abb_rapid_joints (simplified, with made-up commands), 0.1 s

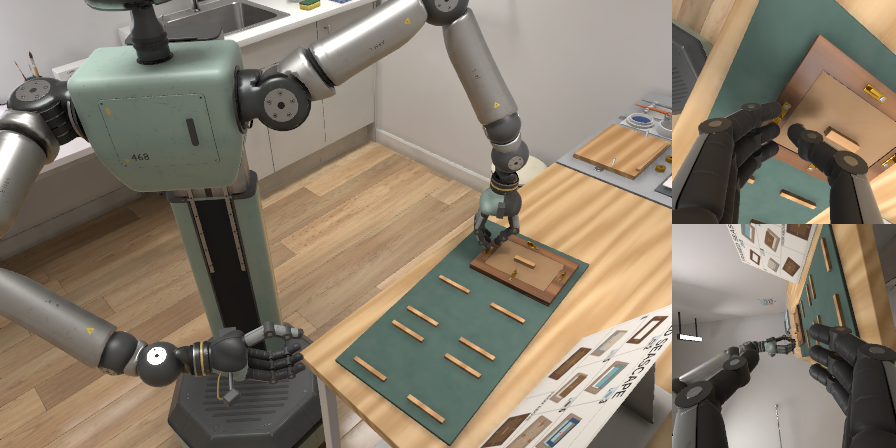R joints 76 12 -125 86 27 23 -104, 436 237 139, -17 98 -10, 0 -11 -99, 49, tips 0 -34 145, 23 33 147, 0 33 147, -23 33 147. L joints 10 123 -89 102 -11 22 -20, 93 701 66, 1 -2 -100, 28 96 -2, 7, tips 0 13 145, 23 -11 146, 0 -12 147, -23 -11 147. Torso joints 740. Base. Camera 1032 339 904, -78 -1 -63, 3 100 -6
T_ROB_R: MoveAbsJ [76.3,11.8,-124.8,86.2,26.9,23.2,-103.6], v10, fine, tool0;
T_ROB_R: g_MoveTo 49.5;
T_ROB_R: Set_thumb [0.0,-34.1,145.0];
T_ROB_R: Set_index [23.0,32.9,147.1];
T_ROB_R: Set_middle [0.0,33.1,147.0];
T_ROB_R: Set_ring [-23.0,33.1,146.9];
T_ROB_L: MoveAbsJ [10.3,123.5,-89.2,102.0,-10.9,22.3,-19.9], v10, fine, tool0;
T_ROB_L: g_MoveTo 6.7;
T_ROB_L: Set_thumb [0.0,12.8,145.1];
T_ROB_L: Set_index [23.0,-11.4,146.1];
T_ROB_L: Set_middle [0.0,-11.6,146.6];
T_ROB_L: Set_ring [-23.0,-11.4,147.0];
Set_torso [739.8];
Set_base [0.0,0.0,0.0];

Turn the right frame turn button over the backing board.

T_ROB_R: MoveAbsJ [76.3,11.8,-124.8,86.1,26.9,23.2,-103.6], v10, fine, tool0;
T_ROB_R: g_MoveTo 49.7;
T_ROB_R: Set_thumb [0.0,-34.3,144.9];
T_ROB_R: Set_index [23.0,33.0,147.1];
T_ROB_R: Set_middle [0.0,33.2,147.0];
T_ROB_R: Set_ring [-23.0,33.3,146.8];
T_ROB_L: MoveAbsJ [10.0,123.7,-90.1,102.2,-10.5,22.7,-20.6], v100, fine, tool0;
T_ROB_L: g_MoveTo 7.5;
T_ROB_L: Set_thumb [0.0,13.3,145.5];
T_ROB_L: Set_index [23.0,-11.7,146.2];
T_ROB_L: Set_middle [0.0,-12.0,146.8];
T_ROB_L: Set_ring [-23.0,-11.6,146.7];
Set_base [-0.1,0.1,0.0];
